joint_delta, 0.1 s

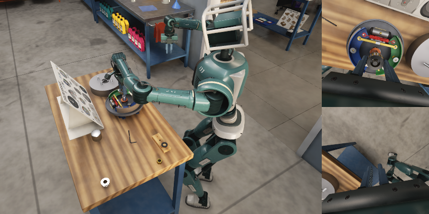R joints 106 75 -89 112 -79 104 -66, 385 -359 205, 0 0 -100, -97 -26 0, 16. L joints 94 14 -89 65 93 -93 96, 558 64 143, 0 0 -100, 71 -70 0, 47. Torso joints 384. Base. Camera 72 1020 947, 19 -72 -67, -96 -26 1

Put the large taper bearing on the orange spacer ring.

R500500500501500500500500 L477502495506485519502490 B500500500
